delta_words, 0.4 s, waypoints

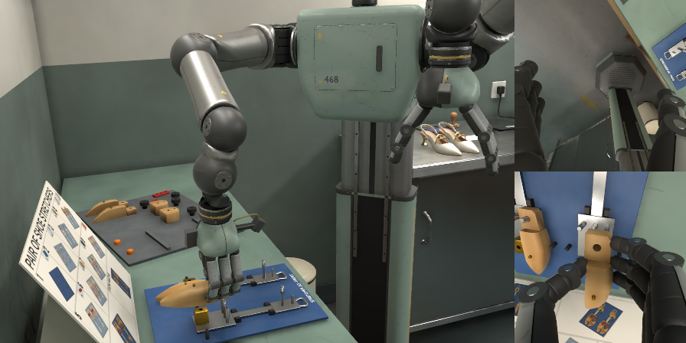R -98 478 855, -7 99 11, 46 13 -88, 22, tips 0 -21 144, 23 19 146, 0 18 146, -23 19 147. L 289 223 780, 0 100 0, -89 0 45, 126, tips 0 76 145, 23 -74 147, 0 -74 147, -23 -74 147. Base. Camera 1429, -1 29 96, 100 4 0

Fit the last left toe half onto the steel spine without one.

R right 3 down 17 near 7 tipaway 0 close 15t500521491i500487496m500489497r500486495 L left 1 away 1 tipaway 0 B500500500
